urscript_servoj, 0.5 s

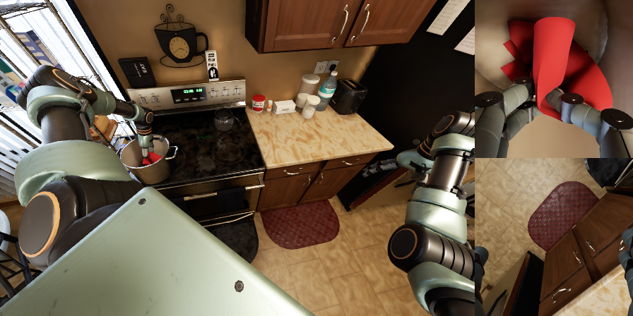R joints 58 0 57 0 -115 -90, 654 -239 1164, 0 0 -100, 0 100 0, 126, tips 0 -75 146, 12 74 147, -12 74 147. L joints -57 106 67 115 -56 22, 284 709 1028, -27 11 -96, -71 -69 12, 0, tips 0 1 140, 12 -8 145, -12 -8 145. Torso joints 887. Head 34 50. Camera 110 38 1645, 53 36 -77, 56 -83 0
servoj([1.0107, -0.0061, 0.9958, -0.0068, -2.0061, -1.5703]) # right
rq_move(0) # right
set_thumb([0.000, -0.075, 0.146]) # right
set_index([0.012, 0.074, 0.147]) # right
set_middle([-0.012, 0.074, 0.147]) # right
servoj([-0.9931, 1.8572, 1.1776, 2.0099, -0.9771, 0.3835]) # left
rq_move(255) # left
set_thumb([0.000, 0.001, 0.140]) # left
set_index([0.012, -0.008, 0.145]) # left
set_middle([-0.012, -0.008, 0.145]) # left
set_torso([0.887])
set_head([0.5993, 0.8808])

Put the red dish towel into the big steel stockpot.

servoj([-1.0060, 1.8626, 1.1723, 2.0236, -0.9696, 0.3771]) # left
set_thumb([0.000, -0.020, 0.126]) # left
set_index([0.012, 0.015, 0.132]) # left
set_middle([-0.012, 0.014, 0.133]) # left
